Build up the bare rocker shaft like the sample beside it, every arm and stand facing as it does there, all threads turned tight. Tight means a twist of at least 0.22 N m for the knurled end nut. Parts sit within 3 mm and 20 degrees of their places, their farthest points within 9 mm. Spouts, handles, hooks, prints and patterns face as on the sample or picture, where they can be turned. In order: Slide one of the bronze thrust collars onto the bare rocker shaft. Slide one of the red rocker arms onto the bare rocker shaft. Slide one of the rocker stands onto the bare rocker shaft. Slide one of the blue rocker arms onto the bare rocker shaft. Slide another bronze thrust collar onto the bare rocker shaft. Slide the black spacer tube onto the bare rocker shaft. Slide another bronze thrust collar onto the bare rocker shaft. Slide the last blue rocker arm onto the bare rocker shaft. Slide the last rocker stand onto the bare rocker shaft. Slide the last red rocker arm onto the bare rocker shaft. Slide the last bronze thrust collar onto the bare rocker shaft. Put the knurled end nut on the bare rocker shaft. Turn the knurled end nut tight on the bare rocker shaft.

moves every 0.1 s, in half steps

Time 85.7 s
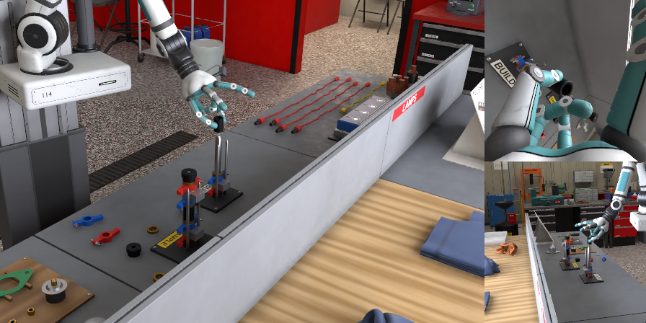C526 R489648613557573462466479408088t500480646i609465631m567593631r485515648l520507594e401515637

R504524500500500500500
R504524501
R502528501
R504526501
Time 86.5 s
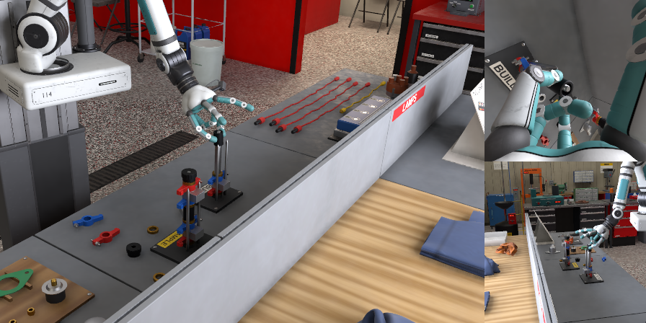C526 R489659613558571461466478409088t500480646i609465631m567593631r486516648l520507594e411521637

R502538501493500489500
R501550503495500492500t500499500r507497498
R502560501496498494500r510495496
R503562499r513492494
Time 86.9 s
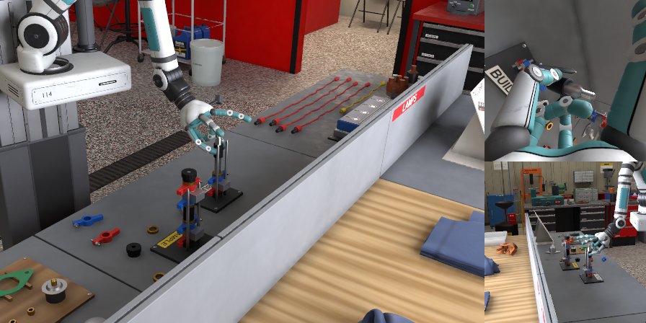C526 R489669613563566459465476409088t500478647i609465631m567593631r490516648l520507594e422529638

R503560499r512490494
R504550500t500504499r509489494
R506540500500500500500t500507498r503487495
R508530501
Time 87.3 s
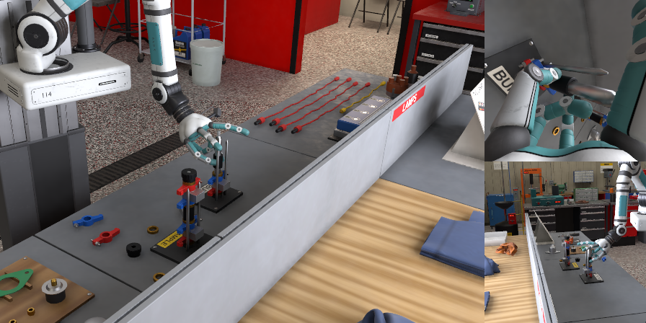C526 R488679613563566458464476410087t500477648i609465631m567593631r496515646l520507594e431537639

R509520499
R506510500
hold
hold
R509504499t500486498r495507500
